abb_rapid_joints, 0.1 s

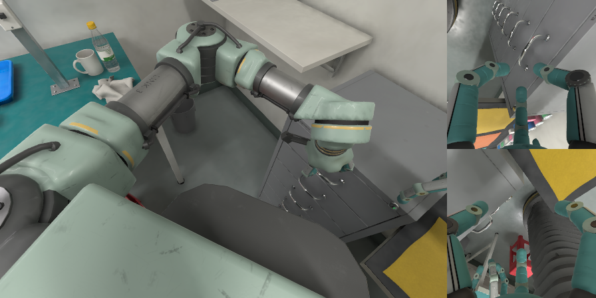R joints 96 66 -88 125 -123 116 36, 386 -313 951, 0 0 -100, -97 25 0, 100, tips 0 -58 147, 50 29 147, -50 29 147. L joints 89 5 -94 113 -145 98 107, 428 -105 896, 32 -21 -92, 87 46 20, 38, tips 0 27 147, 24 -14 147, -23 -14 147. Torso joints 320. Base. Camera 91 27 1342, 51 23 -83, 41 -91 0
T_ROB_R: MoveAbsJ [95.9,65.5,-87.8,125.4,-122.6,116.2,35.7], vmax, fine, tool0;
T_ROB_R: g_MoveTo 100.0;
T_ROB_R: Set_thumb [0.0,-58.2,146.8];
T_ROB_R: Set_index [50.4,28.9,146.7];
T_ROB_R: Set_middle [-49.9,29.0,146.6];
T_ROB_L: MoveAbsJ [88.5,5.2,-93.8,113.3,-145.0,97.8,106.6], vmax, fine, tool0;
T_ROB_L: g_MoveTo 38.4;
T_ROB_L: Set_thumb [0.0,27.3,146.5];
T_ROB_L: Set_index [23.6,-13.6,146.5];
T_ROB_L: Set_middle [-23.3,-13.6,147.0];
Set_torso [319.7];
Set_base [0.0,0.0,0.0];

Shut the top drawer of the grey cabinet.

Stop;
